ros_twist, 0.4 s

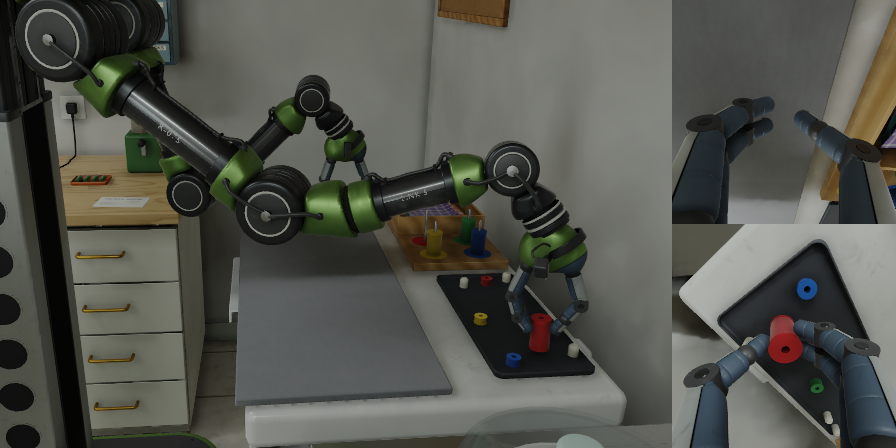R 751 -431 60, -1 1 -100, -87 50 1, 22, tips 0 -21 145, 12 17 147, -12 18 147. L 530 121 80, 0 0 -100, 100 1 0, 19, tips 0 18 145, 12 -17 146, -12 -17 146. Base. Camera 342 -1245 513, 12 93 -34, 99 -12 2

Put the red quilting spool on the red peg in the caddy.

right_twist: {linear: {x: -0.004, y: 0.027, z: 0.098}, angular: {x: 0.00, y: 0.01, z: -0.01}}
right_gripper: {position: 0.007}
right_thumb: {thumb_x: 0.000, thumb_y: 0.000, thumb_z: 0.000}
right_index: {index_x: 0.000, index_y: 0.000, index_z: 0.000}
right_middle: {middle_x: 0.000, middle_y: 0.000, middle_z: 0.000}
left_twist: {linear: {x: 0.000, y: 0.000, z: 0.000}, angular: {x: 0.00, y: 0.00, z: 0.00}}
left_gripper: {position: 0.019}
left_thumb: {thumb_x: 0.000, thumb_y: 0.000, thumb_z: 0.000}
left_index: {index_x: 0.000, index_y: 0.000, index_z: 0.000}
left_middle: {middle_x: 0.000, middle_y: 0.000, middle_z: 0.000}
cmd_vel: {linear: {x: 0.000, y: 0.000}, angular: {z: 0.000}}
